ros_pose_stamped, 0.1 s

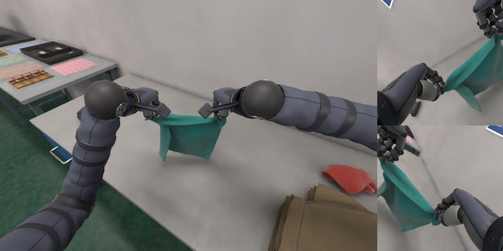R 546 -97 1060, 30 0 -95, 93 24 29, 0, tips 16 38 125, 21 54 126, 4 53 126, -12 47 122, -28 49 110. L 546 113 1061, 30 0 -95, -93 24 -29, 1, tips 14 -41 123, 21 -57 125, 4 -56 126, -12 -50 122, -27 -52 109. Base. Head 0 42. Camera 134 0 1387, 74 0 -67, 0 -100 0
right_pose: {position: {x: 0.5462, y: -0.0968, z: 1.0605}, orientation: {x: 0.609, y: 0.779, z: 0.094, w: 0.118}}
right_gripper: {position: 0.0002}
right_thumb: {thumb_x: 0.0162, thumb_y: 0.0383, thumb_z: 0.1248}
right_index: {index_x: 0.0205, index_y: 0.0538, index_z: 0.1264}
right_middle: {middle_x: 0.0036, middle_y: 0.0533, middle_z: 0.1259}
right_ring: {ring_x: -0.0123, ring_y: 0.0470, ring_z: 0.1216}
right_little: {little_x: -0.0280, little_y: 0.0493, little_z: 0.1096}
left_pose: {position: {x: 0.5456, y: 0.1127, z: 1.0612}, orientation: {x: -0.610, y: 0.778, z: -0.094, w: 0.118}}
left_gripper: {position: 0.0005}
left_thumb: {thumb_x: 0.0136, thumb_y: -0.0412, thumb_z: 0.1233}
left_index: {index_x: 0.0209, index_y: -0.0571, index_z: 0.1254}
left_middle: {middle_x: 0.0038, middle_y: -0.0564, middle_z: 0.1258}
left_ring: {ring_x: -0.0122, ring_y: -0.0502, ring_z: 0.1217}
left_little: {little_x: -0.0271, little_y: -0.0524, little_z: 0.1088}
base: {forward: 0.0000, left: 0.0000, turn_left: 0.000}
head: {pan: -0.001, tilt: 0.731}

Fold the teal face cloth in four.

right_pose: {position: {x: 0.5462, y: -0.0972, z: 1.0605}, orientation: {x: 0.609, y: 0.779, z: 0.094, w: 0.118}}
right_gripper: {position: 0.0000}
right_thumb: {thumb_x: 0.0165, thumb_y: 0.0557, thumb_z: 0.1184}
right_index: {index_x: 0.0198, index_y: 0.0414, index_z: 0.1217}
right_middle: {middle_x: 0.0039, middle_y: 0.0477, middle_z: 0.1228}
right_ring: {ring_x: -0.0123, ring_y: 0.0476, ring_z: 0.1219}
right_little: {little_x: -0.0279, little_y: 0.0492, little_z: 0.1096}
left_pose: {position: {x: 0.5455, y: 0.1130, z: 1.0613}, orientation: {x: -0.610, y: 0.778, z: -0.094, w: 0.119}}
left_gripper: {position: 0.0000}
left_thumb: {thumb_x: 0.0170, thumb_y: -0.0534, thumb_z: 0.1182}
left_index: {index_x: 0.0203, index_y: -0.0480, index_z: 0.1227}
left_middle: {middle_x: 0.0042, middle_y: -0.0512, middle_z: 0.1233}
left_ring: {ring_x: -0.0122, ring_y: -0.0501, ring_z: 0.1217}
left_little: {little_x: -0.0270, little_y: -0.0524, little_z: 0.1088}
